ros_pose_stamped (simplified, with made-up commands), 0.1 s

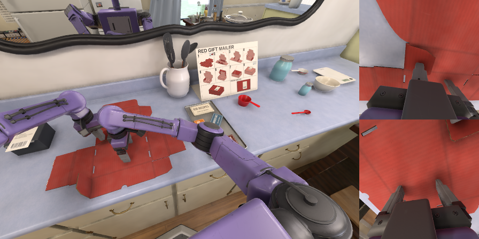R 511 40 15, 0 0 -100, 96 -28 0, 85. L 624 135 29, -2 -11 -99, -11 -99 11, 0. Base. Camera 119 -35 551, 63 -29 -72, -42 -91 0
right_pose: {position: {x: 0.5111, y: 0.0396, z: 0.0148}, orientation: {x: -0.801, y: -0.598, z: -0.002, w: 0.001}}
right_gripper: {position: 0.0848}
left_pose: {position: {x: 0.6236, y: 0.1353, z: 0.0293}, orientation: {x: 0.997, y: -0.057, z: -0.005, w: 0.056}}
left_gripper: {position: 0.0000}
base: {forward: 0.0000, left: 0.0000, turn_left: 0.000}

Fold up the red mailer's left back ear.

right_pose: {position: {x: 0.5113, y: 0.0401, z: -0.0004}, orientation: {x: -0.802, y: -0.597, z: 0.000, w: 0.000}}
right_gripper: {position: 0.0850}
left_pose: {position: {x: 0.6274, y: 0.1455, z: 0.0472}, orientation: {x: 0.997, y: -0.057, z: -0.006, w: 0.046}}
left_gripper: {position: 0.0004}
